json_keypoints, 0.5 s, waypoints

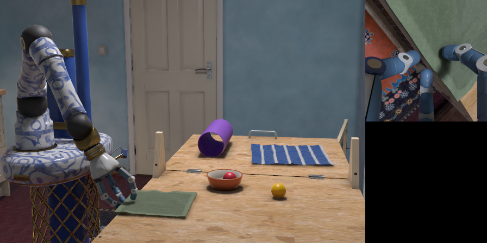R 372 456 7, 1 50 -87, 86 44 26, 29, tips 0 -17 146, 27 16 147, -16 9 146. Camera 1616 922 484, -96 -22 -18, -22 98 -2
{"arm": {"points": [371.4, 396.4, 111.3, 351.2, 445.6, 1.0, 393.3, 466.9, 13.6], "thumb": [0.0, -17.4, 146.3], "index": [27.3, 15.9, 146.7], "middle": [-15.6, 9.4, 146.4]}}

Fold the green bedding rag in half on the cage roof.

{"arm": {"points": [371.5, 404.8, 119.3, 355.3, 450.9, 8.0, 388.8, 468.2, 17.1], "thumb": [0.0, -9.8, 146.3], "index": [27.4, 15.3, 146.4], "middle": [-8.3, 5.2, 146.5]}}
